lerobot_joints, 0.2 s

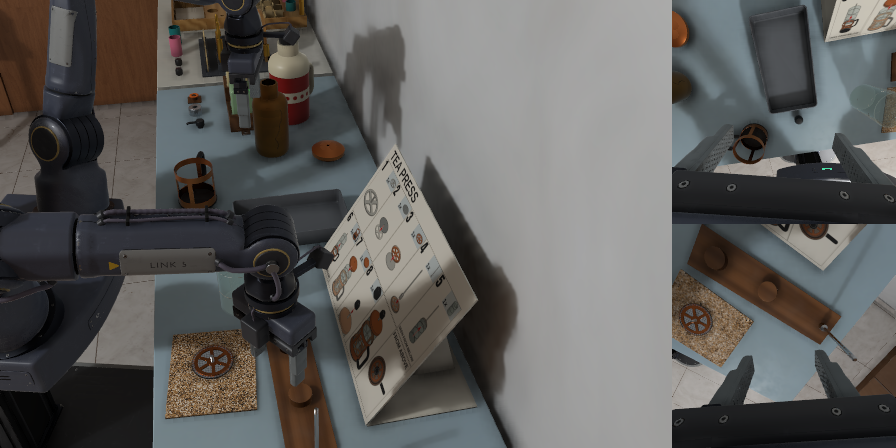R joints 25 38 38 70 -42 84 -39, 549 -302 193, 0 1 -100, 80 -60 -1, 67. L joints -19 12 -9 86 -18 86 12, 433 231 302, 0 0 -100, 0 -100 0, 110. Torso joints 458. Base. Camera 657 -877 912, -4 78 -63, 100 6 1
{"right_j1.pos": 25.2, "right_j2.pos": 37.5, "right_j3.pos": 37.8, "right_j4.pos": 70.1, "right_j5.pos": -41.7, "right_j6.pos": 83.7, "right_j7.pos": -39.4, "right_grip.pos": 61, "left_j1.pos": -18.6, "left_j2.pos": 11.9, "left_j3.pos": -9.0, "left_j4.pos": 85.9, "left_j5.pos": -18.0, "left_j6.pos": 86.0, "left_j7.pos": 11.6, "left_grip.pos": 100, "t1.pos": 458.3, "forward.pos": 0.0, "left.pos": 0.0, "turn_left.pos": 0.0}

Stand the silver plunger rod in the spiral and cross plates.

{"right_j1.pos": 23.3, "right_j2.pos": 43.9, "right_j3.pos": 37.3, "right_j4.pos": 54.2, "right_j5.pos": -44.8, "right_j6.pos": 90.6, "right_j7.pos": -55.2, "right_grip.pos": 59, "left_j1.pos": -18.6, "left_j2.pos": 11.9, "left_j3.pos": -9.0, "left_j4.pos": 85.9, "left_j5.pos": -18.0, "left_j6.pos": 86.1, "left_j7.pos": 11.6, "left_grip.pos": 100, "t1.pos": 458.2, "forward.pos": 0.0, "left.pos": 0.0, "turn_left.pos": 0.0}
